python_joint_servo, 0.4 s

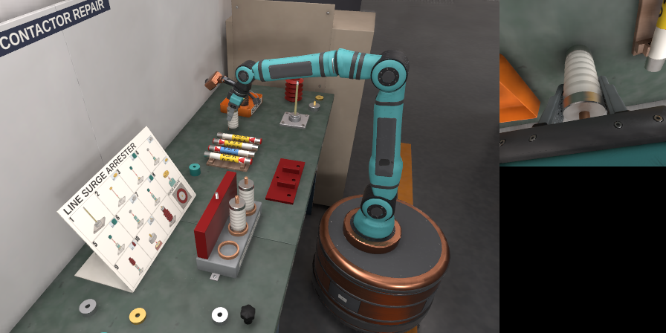R joints 23 3 101 3 56 -7, 704 -269 72, 34 -10 -94, 30 96 0, 47. Camera 642 1196 878, -1 -80 -60, -100 2 -1
arm.servo_j([0.409, 0.047, 1.766, 0.050, 0.969, -0.129])
arm.gripper.move(0.047)

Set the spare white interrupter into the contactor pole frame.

arm.servo_j([0.397, 0.036, 1.727, 0.045, 1.020, -0.112])
arm.gripper.move(0.037)
